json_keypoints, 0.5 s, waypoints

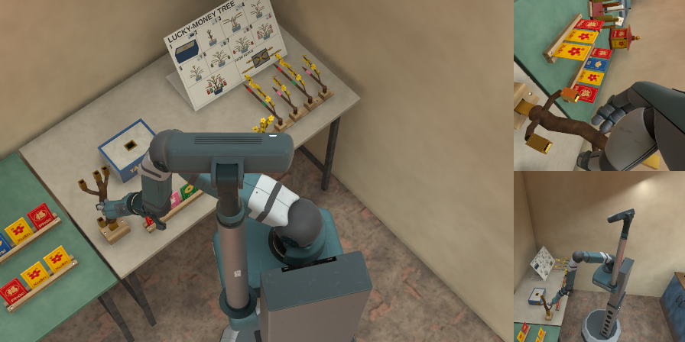R 418 451 227, 69 7 -72, -12 99 -2, 40, tips 15 19 124, 22 74 126, 4 74 125. Base. Camera -615 245 2172, 47 -10 -88, -22 -98 -1
{"arm": {"points": [335.3, 442.9, 313.7, 421.3, 421.2, 227.5, 414.3, 480.9, 226.5], "thumb": [14.8, 19.0, 124.0], "index": [21.6, 74.1, 125.6], "middle": [4.4, 74.1, 125.3]}, "base": [0.0, 0.0, 0.000]}

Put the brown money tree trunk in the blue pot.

{"arm": {"points": [354.6, 480.6, 290.8, 433.0, 457.0, 197.7, 428.8, 519.1, 199.2], "thumb": [15.1, 18.2, 123.7], "index": [21.6, 75.8, 125.3], "middle": [4.5, 75.6, 125.2]}, "base": [0.1, 0.0, 0.000]}
